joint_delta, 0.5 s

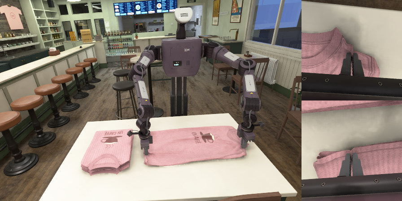R joints 78 19 -125 42 -54 20 30, 597 -264 25, -2 0 -100, -100 -6 2, 4. L joints 71 36 -103 54 -63 2 23, 553 329 26, -2 1 -100, 100 6 -2, 3. Torso joints 832. Base. Camera 1413 -145 752, -91 -8 -42, -5 100 -7

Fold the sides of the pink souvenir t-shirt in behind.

R587570526645407483514498 L564557514607396509537498 B500500500
